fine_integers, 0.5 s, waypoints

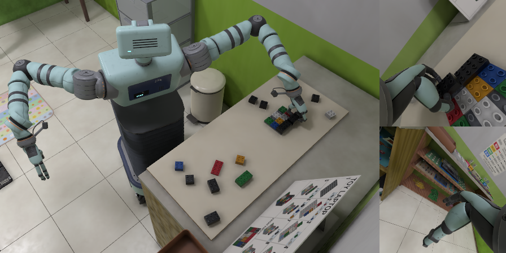R 264 -498 823, 0 0 -100, 100 0 0, 81, tips 13 -10 103, 18 89 104, 3 90 105. L 477 537 852, 0 1 -100, -95 -31 0, 16, tips 14 -19 91, 14 -58 92, 5 -37 53. Base. Camera 1049 -216 1892, -55 24 -80, 41 91 0
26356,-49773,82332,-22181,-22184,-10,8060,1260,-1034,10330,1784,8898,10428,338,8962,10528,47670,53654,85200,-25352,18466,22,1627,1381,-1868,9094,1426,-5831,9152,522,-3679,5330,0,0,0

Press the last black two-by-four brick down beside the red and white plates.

26374,-49785,82319,-22172,-22176,-15,8060,1258,-1031,10331,1785,8896,10429,337,8961,10529,47431,53221,84874,-25366,18480,-158,165,1394,-2436,8921,1527,-5149,8925,520,-3681,5321,7,-16,0
